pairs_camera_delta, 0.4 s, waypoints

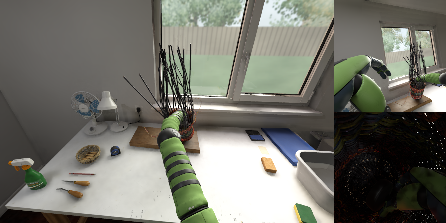R 90 194 1171, -44 62 65, 89 42 19, 5, tips 21 32 148, 14 70 142, 7 34 79. L -560 76 433, 64 42 64, -24 90 -36, 118, tips 15 27 141, 23 -110 144, 6 -110 144. Head -40 29. Camera 837, 0 -87 -49

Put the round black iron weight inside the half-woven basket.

R: position x=+0 y=+1 z=-4 rotation rx=-1.9 ry=-1.7 rz=+1.1 grip=+38 thumb thumb_x=-18 thumb_y=-47 thumb_z=-12 index index_x=+2 index_y=+5 index_z=+2 middle middle_x=+0 middle_y=+0 middle_z=+9 | L: position x=+0 y=+0 z=+0
